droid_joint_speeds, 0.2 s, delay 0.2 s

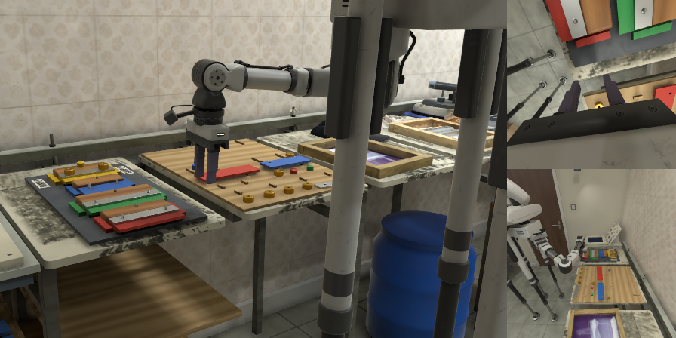R joints 46 80 -91 132 81 -94 -4, 578 133 93, 2 4 -100, 100 -2 2, 43. Torso joints 666. Base. Camera -467 753 478, 78 -56 -29, -58 -82 3

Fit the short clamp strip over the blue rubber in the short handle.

[0.76, 0.05, -0.06, 0.11, 0.02, 0.05, -0.61, 0.61, 0.004, 0.000, 0.000, 0.00]
